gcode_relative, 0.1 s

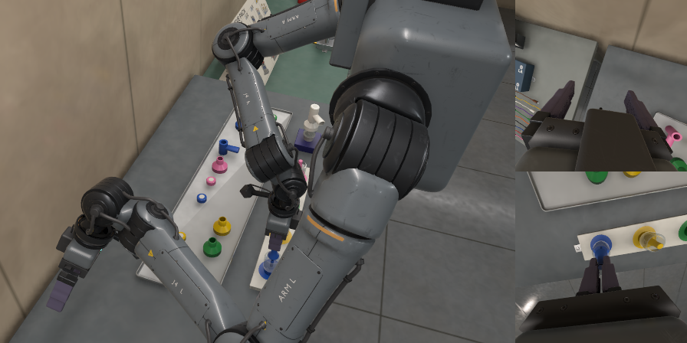R 156 1 129, 0 0 -100, 0 -100 0, 11. L 502 298 221, 33 35 -88, 16 -94 -31, 94. Base. Camera 101 701 1010, 12 -72 -68, -96 -25 9

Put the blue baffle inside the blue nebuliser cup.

T1 G91 G1 X0.2 Y0.1 Z-5.8 A0.0 B0.0 C0.0 S0.0
